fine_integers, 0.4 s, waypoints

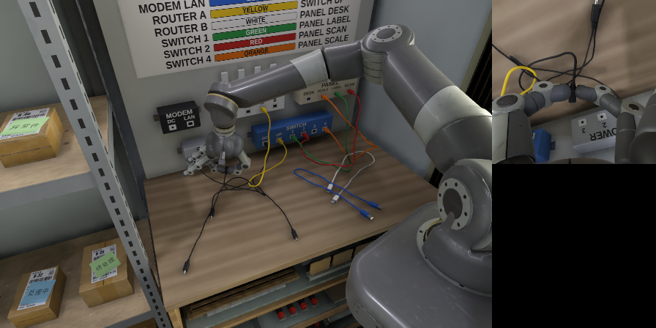R 698 71 109, 18 -5 -98, 64 77 8, 5, tips 0 -17 157, 30 125 157, 0 12 159, -30 125 157. Base. Camera 2 438 711, 68 -44 -59, -56 -82 -4
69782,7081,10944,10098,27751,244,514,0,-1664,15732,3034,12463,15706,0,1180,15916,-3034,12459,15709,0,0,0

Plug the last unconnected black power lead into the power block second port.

76782,6986,7690,2947,29310,969,0,0,266,14398,3034,12664,15490,0,-1820,13726,-3034,12660,15492,1,0,-1
